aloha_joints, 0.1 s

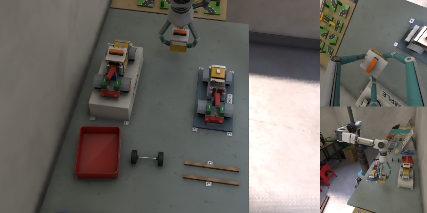R joints 100 42 -114 62 -96 78 97, 677 -410 103, 8 -33 -94, -25 91 -34, 59, tips 0 -32 198, 32 20 199, -31 19 199. Torso joints 362. Camera 372 553 1016, 22 -58 -79, -92 -39 3
[1.743, 0.738, -1.997, 1.090, -1.680, 1.364, 1.688, 0.33, 0.000, -0.032, 0.198, 0.032, 0.020, 0.199, -0.031, 0.019, 0.199, 0.362]

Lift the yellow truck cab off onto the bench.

[1.635, 0.684, -1.982, 0.923, -1.670, 1.273, 1.600, 0.25, 0.000, -0.028, 0.197, 0.002, 0.013, 0.192, -0.001, 0.012, 0.191, 0.362]
